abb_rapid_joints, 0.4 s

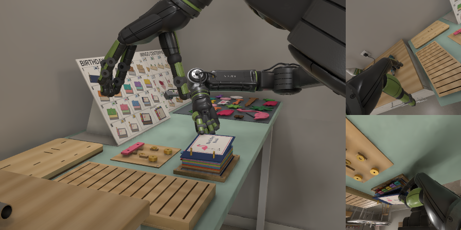R joints 65 52 -65 72 -61 98 -78, 460 -227 39, -27 95 -16, -21 -22 -95, 0, tips 16 40 124, 17 52 125, 7 45 62, -10 42 56, -22 42 51. L joints 113 60 -83 116 82 -89 56, 457 239 240, 0 0 -100, -100 0 0, 96, tips 15 12 123, 21 -106 124, 4 -106 125, -13 -107 122, -28 -104 102. Torso joints 333. Base. Camera 261 763 331, 27 -93 -23, -96 -29 2
T_ROB_R: MoveAbsJ [64.6,52.2,-64.9,72.1,-60.9,98.0,-77.5], vmax, fine, tool0;
T_ROB_R: g_MoveTo 0.0;
T_ROB_R: Set_thumb [15.7,39.7,123.5];
T_ROB_R: Set_index [17.0,51.6,124.8];
T_ROB_R: Set_middle [6.6,45.4,62.2];
T_ROB_R: Set_ring [-10.3,42.4,56.2];
T_ROB_R: Set_little [-21.9,42.2,50.6];
T_ROB_L: MoveAbsJ [113.2,60.2,-83.1,116.2,81.7,-88.5,55.7], vmax, fine, tool0;
T_ROB_L: g_MoveTo 96.0;
T_ROB_L: Set_thumb [15.1,12.0,123.1];
T_ROB_L: Set_index [21.1,-105.6,124.2];
T_ROB_L: Set_middle [4.0,-106.2,125.3];
T_ROB_L: Set_ring [-12.5,-106.9,121.5];
T_ROB_L: Set_little [-28.1,-104.4,102.2];
Set_torso [332.7];
Set_base [0.0,0.0,0.0];

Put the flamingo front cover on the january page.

T_ROB_R: MoveAbsJ [64.9,52.1,-65.0,72.2,-61.0,98.3,-77.1], vmax, fine, tool0;
T_ROB_R: Set_thumb [15.5,36.7,123.5];
T_ROB_R: Set_index [16.9,55.3,125.0];
T_ROB_R: Set_ring [-10.5,42.6,56.0];
T_ROB_R: Set_little [-21.5,42.2,50.4];
Set_base [-0.1,0.2,0.0];
